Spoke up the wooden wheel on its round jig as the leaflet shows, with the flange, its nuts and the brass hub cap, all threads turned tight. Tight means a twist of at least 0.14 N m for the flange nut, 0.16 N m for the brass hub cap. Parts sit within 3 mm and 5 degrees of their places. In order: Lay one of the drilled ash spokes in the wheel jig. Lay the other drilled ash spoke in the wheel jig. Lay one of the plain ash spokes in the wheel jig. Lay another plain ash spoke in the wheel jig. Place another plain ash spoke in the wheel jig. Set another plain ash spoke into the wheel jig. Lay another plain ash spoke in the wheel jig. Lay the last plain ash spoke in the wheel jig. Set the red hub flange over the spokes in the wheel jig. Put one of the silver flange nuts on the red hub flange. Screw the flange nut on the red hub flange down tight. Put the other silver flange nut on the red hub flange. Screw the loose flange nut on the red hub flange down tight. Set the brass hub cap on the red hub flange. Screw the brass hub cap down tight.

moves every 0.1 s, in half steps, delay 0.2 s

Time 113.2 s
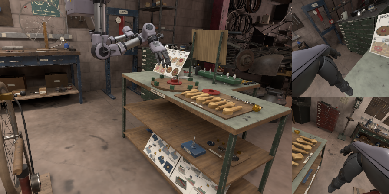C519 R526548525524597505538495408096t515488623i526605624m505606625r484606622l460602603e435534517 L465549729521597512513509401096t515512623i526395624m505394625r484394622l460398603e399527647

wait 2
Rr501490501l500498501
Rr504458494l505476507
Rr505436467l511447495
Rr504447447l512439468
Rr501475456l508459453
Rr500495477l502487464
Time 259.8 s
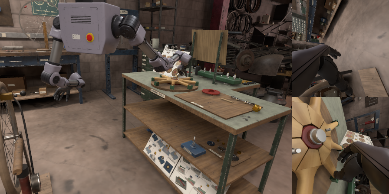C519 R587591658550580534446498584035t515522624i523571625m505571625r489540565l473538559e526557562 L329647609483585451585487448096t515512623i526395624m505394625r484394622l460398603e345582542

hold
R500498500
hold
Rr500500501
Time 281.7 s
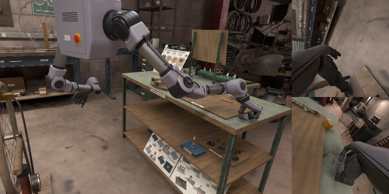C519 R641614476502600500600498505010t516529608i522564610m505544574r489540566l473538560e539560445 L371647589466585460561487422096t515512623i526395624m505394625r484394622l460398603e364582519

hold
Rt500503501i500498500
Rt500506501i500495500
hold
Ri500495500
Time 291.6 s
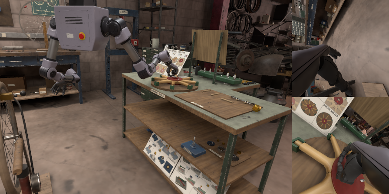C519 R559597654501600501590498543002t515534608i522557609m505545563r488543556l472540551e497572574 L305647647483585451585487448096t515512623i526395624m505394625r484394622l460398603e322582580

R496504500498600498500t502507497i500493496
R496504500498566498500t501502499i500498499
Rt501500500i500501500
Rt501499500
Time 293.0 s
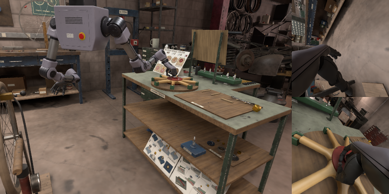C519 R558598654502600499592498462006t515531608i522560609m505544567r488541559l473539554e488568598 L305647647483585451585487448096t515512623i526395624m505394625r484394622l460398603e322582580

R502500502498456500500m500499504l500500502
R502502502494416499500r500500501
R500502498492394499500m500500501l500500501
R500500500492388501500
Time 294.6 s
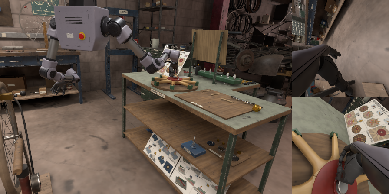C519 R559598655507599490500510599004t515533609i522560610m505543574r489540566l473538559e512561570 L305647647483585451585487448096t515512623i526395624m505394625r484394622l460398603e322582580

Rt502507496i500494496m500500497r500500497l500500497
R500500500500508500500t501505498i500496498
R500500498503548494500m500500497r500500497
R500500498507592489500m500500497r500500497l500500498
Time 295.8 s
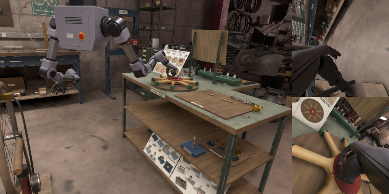C519 R558598654508599489598494518000t515535608i522557609m505544566r488541558l473538553e489573587 L305647647482585451585488448096t515512623i526395624m505394625r484394622l460398603e322582580

R498498500503574490500t501502499i500498499m500500501r500500501
Rt501499500i500500499l500500501
Ri500501499
Rt501499500
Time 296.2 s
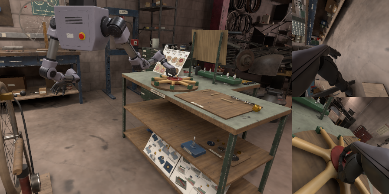C519 R558598654509599488583486446000t514535608i522557610m505544564r488542556l473539552e486563606 L305647647483585451585488448096t515512623i526395624m505394625r484394622l460398603e322582580

Rt500499500i500501500
Rt500498500i500501500
Ri500501500
hold
Rt501500500i500501500m500500502r500499501l500499501
Ri500501500m500499505r500499505l500499504
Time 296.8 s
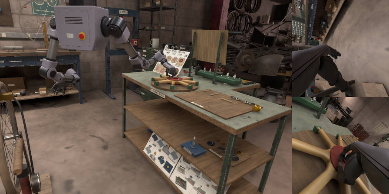C519 R558598654509599487582485444005t514532608i522560609m505544565r488542557l473539553e486563607 L305647647483585451585487448096t515512623i526395624m505394625r484394622l460398603e322582580

Ri500501500m500500506r500499506l500499505
Ri500501500m500500506r500499506l500500505
R500500500500492502500
R500500502497454506500l500500501
R502502500493410513500t500500501m500500501r500500501
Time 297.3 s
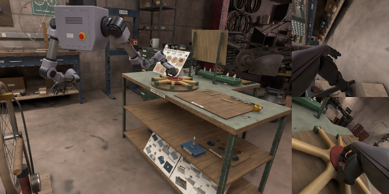C519 R558598654509599487582485444005t515532608i522561609m505543571r489540563l473538557e486563607 L305647647483585451585487448096t515512623i526395624m505394625r484394622l460398603e322582580

R502502498492384515500m500500501l500500501
R502500498492376515500m500500501r500500501
R502500502492376515500t501499500m500500501l500500501
R502500504494378515500
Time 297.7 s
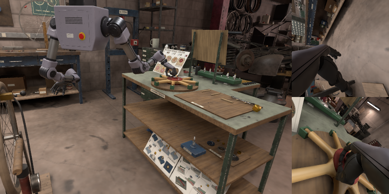C519 R558598654508599488599491493005t515532608i522561609m505543573r489540565l473538559e487571594 L305647647483585451585487448096t515512623i526395624m505394625r484394622l460398603e322582580

R502498504494376515500
R502498502494378515500
R502500502494380517500
R502500502494386517500
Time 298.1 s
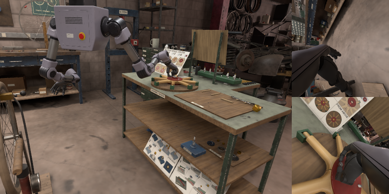C519 R558598655508599488569503573006t516531608i522561609m505543574r489540566l473538560e499571574 L305647647483585451585487448096t515512623i526395624m505394625r484394622l460398603e322582580

R500498502499426510500i500501501
Rt500502500i500499501
Rt500505500i500496500
Ri500495500
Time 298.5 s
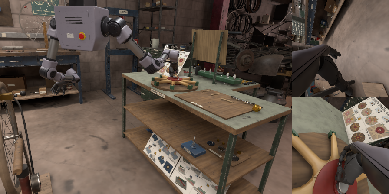C519 R559598655508599489502511599006t516531608i522561609m505543574r489540566l473538560e512561570 L305647647483585451585487448096t515512623i526395624m505394625r484394622l460398603e322582580

R502500500t500499500i500499500
Rt500502499i500498499l500500499
Rt501506497i500495496m500500497r500500497l500500497
R500502500500508500500
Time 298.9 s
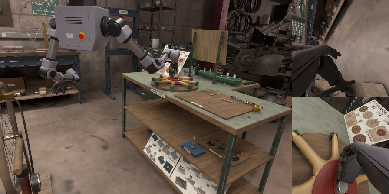C519 R559598655507599490500510600003t516534609i522558610m505543574r489540566l473538560e512561570 L305647647483585451585487448096t515512623i526395624m505394625r484394622l460398603e322582580

R502502498501548494500t501503499i500498499m500500497r500500497
R500500498505592489500t501504499i500497499m500500497r500500497l500500498
R498500496508616485500i500496499m500500497r500500497l500500498
R498500496510622485500t500505499i499495498m500500497l500500498
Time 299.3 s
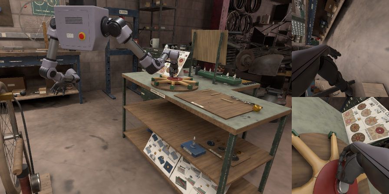C519 R559598655507599489512510599001t516535607i522558609m505543571r489540563l473538557e511562569 L305647647483585451585487448096t515512623i526395624m505394625r484394622l460398603e322582580

R498500498510624483500t501506498i500494497m500500497r500501497l500500498
R498500498508622483500t501507497i499493496m500500497l500501498
R498500498506622483500t502508497i500492496m500500497r500501497l500501498
R498500500506622485500t502508497i499491495m500500497r500501498l500501498
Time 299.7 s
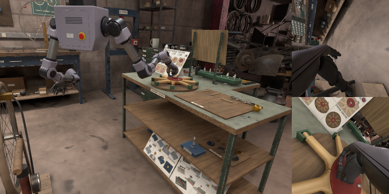C519 R559598654508599490583499556001t515535608i522558609m505543567r489540560l473538554e495572577 L305647647483585451585487448096t515512623i526395624m505394625r484394622l460398603e322582580

R496500500506622485500m500501498l500501498
R496498500506614485500t502506497i500494496
R498498500503572490500t501502499i500498499m500500501l500500501
R498498500499528494500t500499500i500501500r500499501
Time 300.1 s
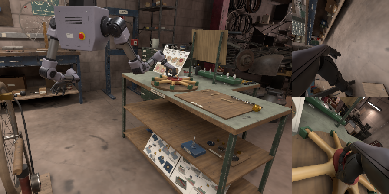C519 R558598654508599489596489473000t515535607i522557609m505544564r488541557l472539552e486569598 L305647647482585451585488448096t515512623i526395624m505394625r484394622l460398603e322582580

R500498498498506498500
Rt500499500i500501500
Ri500501500
R500500500t500499500i500502500
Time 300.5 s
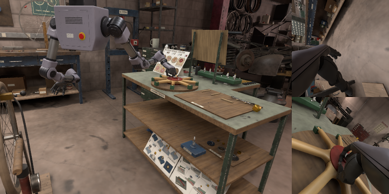C519 R558598654509599487582485444002t514534607i522558610m505544565r488541557l473539553e486563607 L305647647483585451585487448096t515512623i526395624m505394625r484394622l460398603e322582580

Rt501499500
Rt501498500
Rt500499500
hold
Rm500499504r500500503l500499503
Rt501500501m500500506r500499505l500499504
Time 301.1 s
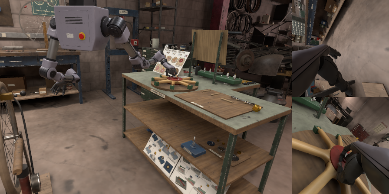C519 R558598654509599487582485444006t515532607i522561610m505544565r488541558l473539553e486563607 L305647647483585451585487448096t515512623i526395624m505394625r484394622l460398603e322582580

R500500500500492502500i500501500m500500506r500499506l500499505
R502502502497452506500m500501505r500500505l500499504
R502502502493408513500m500500504r500500504
R502502498492384515500
